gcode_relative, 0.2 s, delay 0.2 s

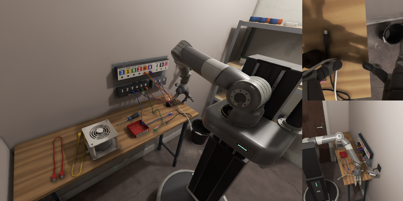R -233 -545 842, 0 0 -100, -98 18 0, 55, tips 0 -41 162, 30 125 157, 0 38 164, -30 125 157. Base. Camera 655 163 1562, -52 -66 -55, -81 58 7

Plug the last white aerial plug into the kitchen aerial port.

G91 G1 X2.6 Y8.6 Z22.9 A-0.2 B0.1 C-0.5 S53.2
